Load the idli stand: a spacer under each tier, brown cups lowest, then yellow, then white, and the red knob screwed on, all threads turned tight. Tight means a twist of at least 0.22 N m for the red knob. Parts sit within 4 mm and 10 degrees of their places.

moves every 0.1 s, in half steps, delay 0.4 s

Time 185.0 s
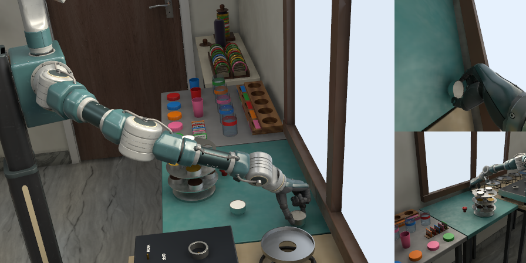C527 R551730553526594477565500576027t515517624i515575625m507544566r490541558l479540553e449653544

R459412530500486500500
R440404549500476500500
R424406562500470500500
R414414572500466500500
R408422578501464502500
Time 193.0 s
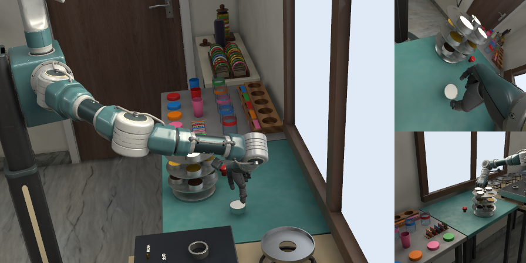C527 R510719571500600500466500594040t515509624i515584625m507543574r490540566l478539559e445647538

R496514502
R496530505
R496542505
R497540504t500503500i500498500
R496532502t500505500i500495500
R496522502
R496510502t500504500i500495500
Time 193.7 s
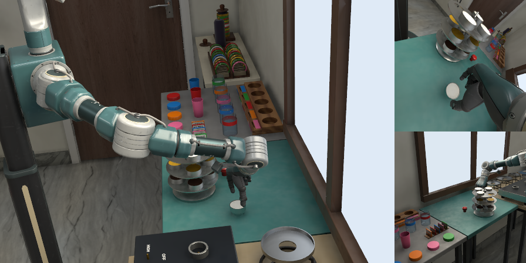C527 R510723571500600500466500594040t515509624i515584625m507543574r490540566l478539559e446648539

Rt500503500i500495500
Rt500503500i500495500
Rt500504500i500495500
Rt500501500i500498500
Rt501505499i501494499m500500499r500500499l501500499
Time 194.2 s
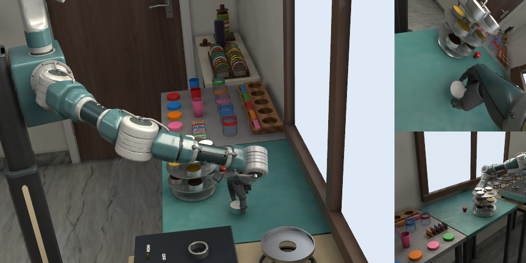C527 R510730572500600500466500594032t515514624i515579625m507543574r490540566l478539559e447651541

Rt501510499i501490498m500500497r500500497l501500497
Rt501512499i501489498
Rt501513498i501488498m500500497r500500497l501500497
R496488502m500500497r500500497l500500498
R496470500m500500497l500500498
R494444501m500500497r500500497l500500498e493476486
